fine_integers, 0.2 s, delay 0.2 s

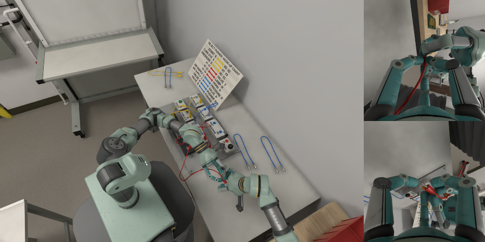R 400 -111 146, -2 41 -91, -36 85 39, 29, tips 0 -22 132, 20 11 132, -19 11 132. L 394 -85 164, 3 -93 -36, 37 -33 87, 6, tips 0 11 145, 9 -5 144, -9 -5 144. Base. Camera 70 -219 1044, 33 46 -82, 81 -58 0
39951,-11117,14570,-5668,29626,6455,2889,0,-2241,13240,1969,1133,13200,-1925,1106,13217,39437,-8498,16433,19091,3920,-2206,585,0,1147,14487,913,-544,14407,-927,-532,14382,0,0,0

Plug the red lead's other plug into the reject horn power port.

40368,-13489,13793,-5311,29891,5851,2882,0,-2274,13161,1982,1109,13169,-1918,1090,13224,41862,-4679,17279,19950,5609,-2853,2144,0,-1295,12861,-1810,1223,12008,1835,1116,12041,-2,3,2
